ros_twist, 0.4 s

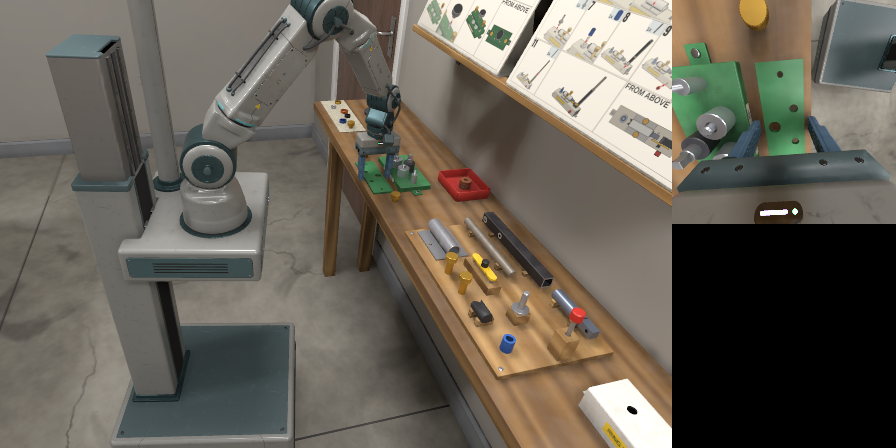R 463 225 12, 0 -1 -100, -98 -21 0, 67. Base. Camera 248 -942 679, 8 81 -58, 100 -6 6

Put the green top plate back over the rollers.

twist: {linear: {x: 0.000, y: 0.000, z: 0.000}, angular: {x: 0.00, y: 0.00, z: 0.00}}
gripper: {position: 0.046}
cmd_vel: {linear: {x: 0.000, y: 0.000}, angular: {z: 0.000}}
